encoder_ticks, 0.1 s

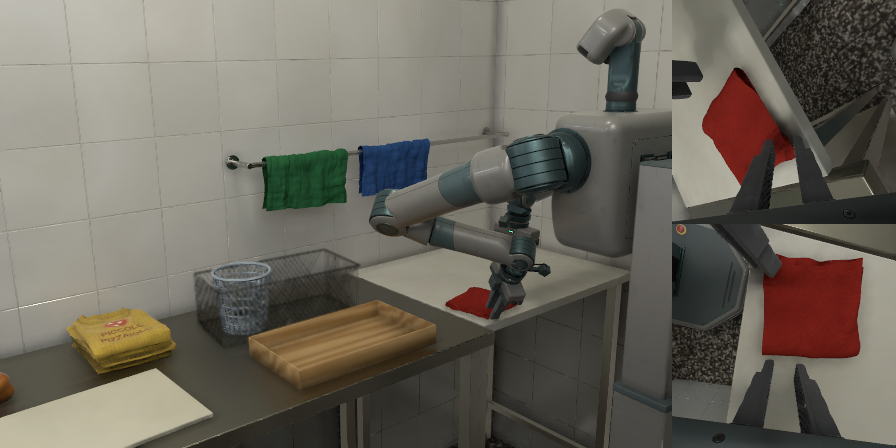R joints 75 36 -101 125 63 -81 -4, 470 -132 77, 9 1 -100, 99 12 9, 28. L joints 71 12 -128 133 13 -91 26, 408 0 27, 55 -21 -81, -75 29 -59, 25. Torso joints 885. Base. Camera -841 1286 710, 83 -51 -24, -53 -85 -2
2901,2460,901,3469,2767,1131,1998,28,2852,2190,592,3563,2194,1012,2342,25,885,0,0,2048

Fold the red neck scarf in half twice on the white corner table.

2901,2460,901,3469,2767,1131,1998,28,2857,2191,597,3555,2201,1024,2336,25,885,0,0,2048
